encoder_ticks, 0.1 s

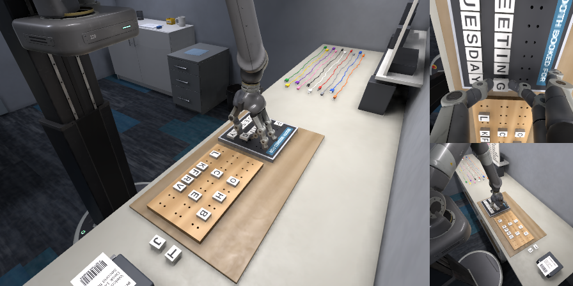R joints -34 65 -8 98 18 21 12, 521 233 850, -1 -1 -100, 99 -16 0, 29, tips 0 -28 175, 30 102 174, 0 24 178, -30 95 176. Torso joints 978. Camera 755 -492 1373, -36 71 -60, 90 44 -2
1665,2791,1956,3167,2253,2291,2182,29,0,-28,175,30,102,174,0,24,178,-30,95,176,978

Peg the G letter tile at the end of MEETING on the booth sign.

1663,2793,1958,3169,2259,2280,2187,14,0,-21,174,30,108,170,0,16,175,-30,94,176,978
